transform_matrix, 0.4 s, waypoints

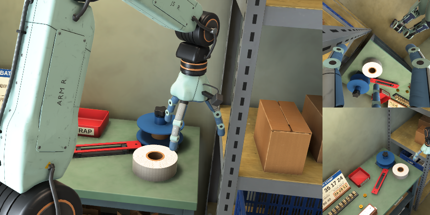R 308 -290 215, 0 0 -100, 0 100 0, 142, tips 0 -82 147, 71 41 147, -71 41 147. Base. Camera -534 -148 659, 91 -8 -41, -6 -100 5
matrix: -1.000 0.000 0.000 0.308 0.000 1.000 0.000 -0.290 0.000 0.000 -1.000 0.215; gripper: 0.142; thumb: 0.000 -0.082 0.147; index: 0.071 0.041 0.147; middle: -0.071 0.041 0.147
base: 0.000 0.000 0.000

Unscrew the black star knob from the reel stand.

matrix: -1.000 0.000 0.000 0.327 0.000 1.000 0.000 -0.288 0.000 0.000 -1.000 0.214; gripper: 0.124; thumb: 0.000 -0.070 0.147; index: 0.061 0.035 0.147; middle: -0.061 0.035 0.147
